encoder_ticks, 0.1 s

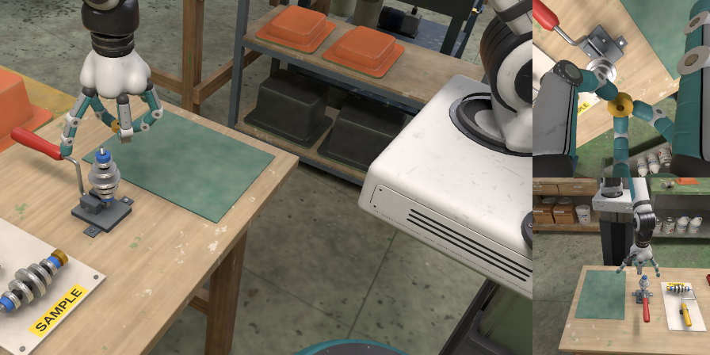R joints -25 38 96 0 46 -159, 576 241 184, 0 -1 -100, -100 -6 0, 23, tips 0 -20 132, 99 -32 141, 11 15 132, -12 16 132, -89 -29 145. Torso joints 815. Base. Camera 27 708 709, 37 -66 -65, -81 -57 12
1764,2486,3135,2046,2573,244,23,0,-20,132,99,-32,141,11,15,132,-12,16,132,-89,-29,145,815,0,0,2048

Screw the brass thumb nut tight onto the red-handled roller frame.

1744,2515,3086,2048,2593,195,8,0,-15,129,100,-33,140,8,11,129,-8,11,129,-89,-29,145,815,0,0,2048
